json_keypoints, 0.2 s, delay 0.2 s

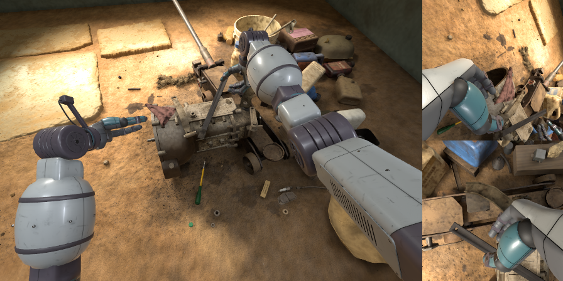R 1089 -213 307, 40 63 -66, -20 -65 -74, 38, tips 21 29 153, 30 87 155, 6 87 154. L 840 157 391, 44 -85 -30, -47 -50 73, 52, tips 22 -22 153, 30 -95 155, 6 -94 154. Camera 339 -12 929, 58 -9 -81, -16 -99 0
{"right": {"points": [1040.4, -288.4, 386.3, 1094.6, -194.2, 327.9, 1083.0, -231.5, 285.5], "thumb": [21.4, 29.1, 153.3], "index": [29.7, 86.9, 154.6], "middle": [5.9, 87.2, 154.4]}, "left": {"points": [787.3, 258.9, 426.2, 822.6, 139.1, 416.9, 856.4, 174.8, 364.2], "thumb": [21.6, -21.8, 153.1], "index": [29.6, -94.6, 154.9], "middle": [5.9, -94.0, 154.5]}}

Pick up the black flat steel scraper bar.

{"right": {"points": [1047.0, -263.5, 352.3, 1104.7, -171.3, 294.0, 1094.7, -209.4, 252.2], "thumb": [21.6, 29.0, 153.4], "index": [29.6, 86.8, 155.0], "middle": [5.9, 86.4, 154.5]}, "left": {"points": [787.3, 259.3, 426.2, 822.7, 139.5, 416.7, 856.2, 175.0, 364.4], "thumb": [21.6, -22.3, 153.1], "index": [29.7, -94.5, 155.0]}}
